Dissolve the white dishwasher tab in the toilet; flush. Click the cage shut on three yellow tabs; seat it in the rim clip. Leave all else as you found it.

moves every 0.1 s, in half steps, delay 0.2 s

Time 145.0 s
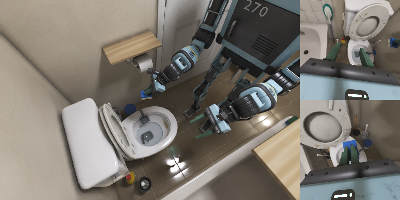C560 R495688362436576487479500598007e578641430 L552659303426564480474500597059e654643355

R516582430500468500500
R514568441500474500500
R511550458498480499500
R506526478
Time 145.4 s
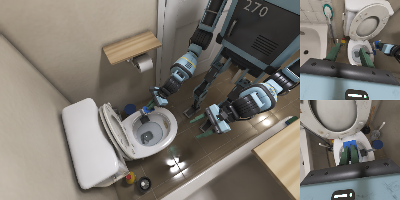C560 R498707347441576472457500590007e572636423 L551659303426564480474500597059e654643355

R502508492500496500500
R501500498
hold
R500502500 L500502500
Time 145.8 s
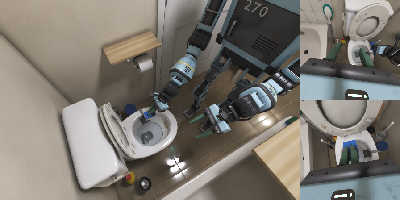C560 R499709345442576470454501589007e570635420 L551659303426564480474500597059e654643355

R504514505e495508504 L502514501501500498500
R508530507501500498500e498526508 L505530503e503518502
R508546510502500497500e504548509 L506544506502500497500e503534502
R504548505e507562509 L502548504e501546503
